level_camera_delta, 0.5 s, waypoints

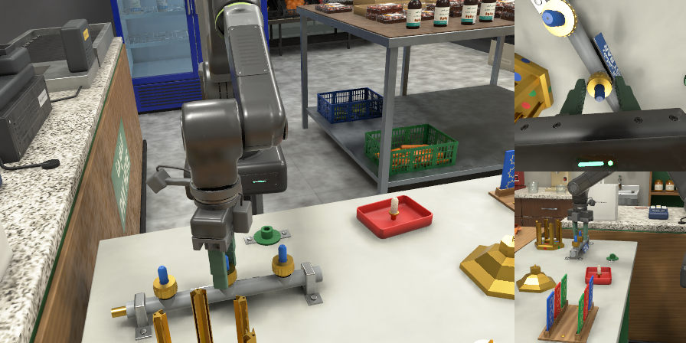R -74 428 549, 0 100 0, 18 0 98, 41. Camera 495, -3 44 90, 100 6 0

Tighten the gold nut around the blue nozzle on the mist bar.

R500500500500466500481
